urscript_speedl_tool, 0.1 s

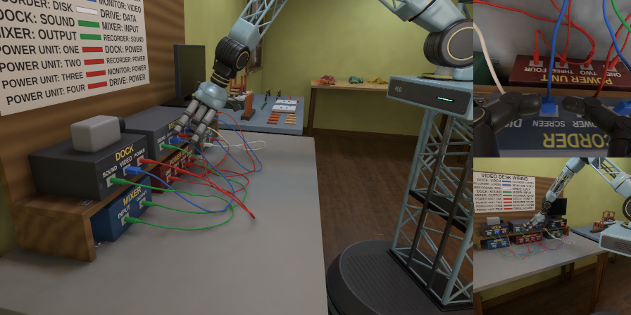R -134 271 970, -44 90 4, -17 -4 -99, 25, tips 0 -25 158, 30 124 157, 0 23 160, -30 122 159. Camera 421, 1 35 94, 100 -2 0

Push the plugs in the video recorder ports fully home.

speedl(in_tool([0.000, 0.000, 0.000, 0.00, 0.00, 0.00]), a=5)
rq_move(214)
set_thumb([0.000, 0.000, 0.000])
set_index([0.000, 0.000, 0.000])
set_middle([0.000, 0.000, 0.000])
set_ring([0.000, 0.000, 0.000])
